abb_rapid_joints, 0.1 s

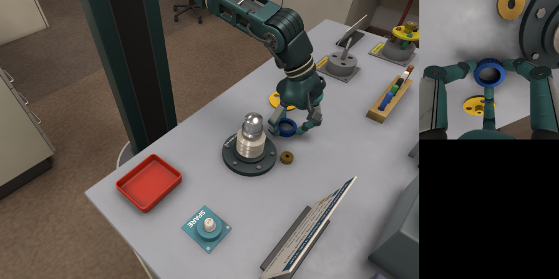R joints -8 26 55 14 -47 155, 557 88 17, -6 -3 -100, -89 -45 7, 52, tips 0 -33 152, 30 17 153, -31 18 153. Torso joints 835. Base. Camera 831 -360 516, -53 40 -74, 62 79 -2
MoveAbsJ [-8.4,25.7,55.5,14.4,-47.5,155.2], vmax, fine, tool0;
g_MoveTo 51.6;
Set_thumb [0.0,-32.6,151.6];
Set_index [29.8,17.2,152.6];
Set_middle [-30.6,17.6,152.7];
Set_torso [834.8];
Set_base [0.0,0.0,0.0];

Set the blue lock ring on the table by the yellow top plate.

MoveAbsJ [-8.5,25.6,56.1,14.2,-48.1,155.4], vmax, fine, tool0;
g_MoveTo 55.6;
Set_thumb [0.0,-36.2,151.6];
Set_index [32.8,18.7,152.6];
Set_middle [-32.6,19.2,152.7];
Set_base [0.1,0.0,0.0];
